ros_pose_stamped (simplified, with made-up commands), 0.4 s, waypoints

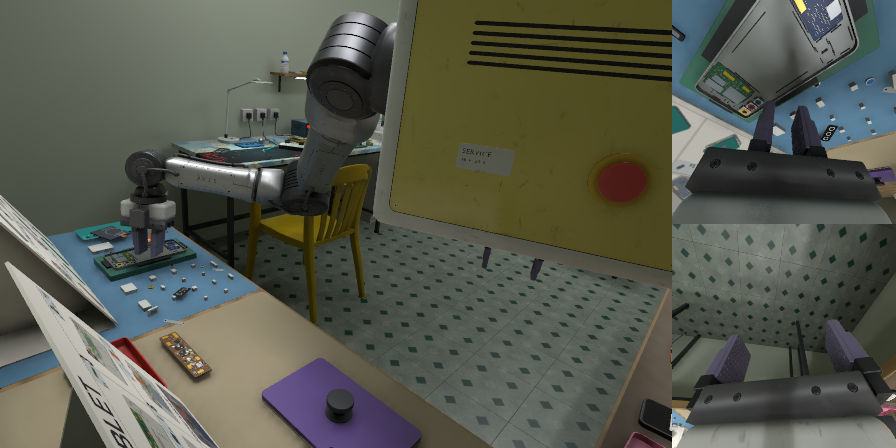R 448 -35 908, 0 0 -100, 0 -100 0, 94. L 93 685 903, -13 -5 -99, 33 -95 0, 24. Base. Camera -499 28 1310, 87 34 -37, 40 -91 9
right_pose: {position: {x: 0.4478, y: -0.0351, z: 0.9081}, orientation: {x: 1.000, y: 0.000, z: 0.000, w: 0.000}}
right_gripper: {position: 0.0940}
left_pose: {position: {x: 0.0935, y: 0.6849, z: 0.9032}, orientation: {x: 0.984, y: 0.165, z: -0.070, w: 0.011}}
left_gripper: {position: 0.0240}
base: {forward: 0.0000, left: 0.0000, turn_left: 0.000}

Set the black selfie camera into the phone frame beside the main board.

right_pose: {position: {x: 0.4475, y: -0.0350, z: 0.9080}, orientation: {x: 1.000, y: 0.000, z: 0.000, w: 0.000}}
left_pose: {position: {x: 0.1159, y: 0.6601, z: 0.9008}, orientation: {x: 0.898, y: 0.422, z: -0.113, w: 0.054}}
base: {forward: 0.0000, left: 0.0001, turn_left: 0.000}
